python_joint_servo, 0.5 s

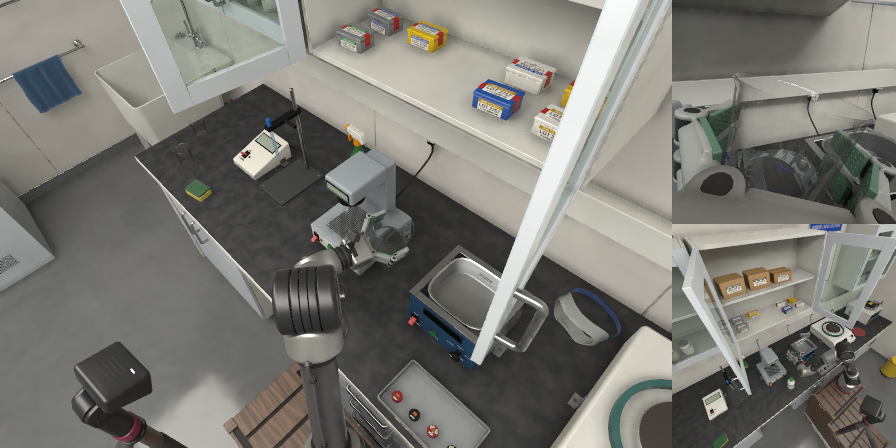R joints -51 22 134 -112 78 -3, 759 223 298, 97 -25 -4, -25 -91 -34, 106. Camera 231 -255 1219, 37 52 -77, 73 -67 -10
arm.servo_j([-0.891, 0.379, 2.334, -1.950, 1.356, -0.051])
arm.gripper.move(0.106)

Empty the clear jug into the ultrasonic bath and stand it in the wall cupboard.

arm.servo_j([-0.646, 0.444, 2.222, -2.035, 1.305, 0.254])
arm.gripper.move(0.094)
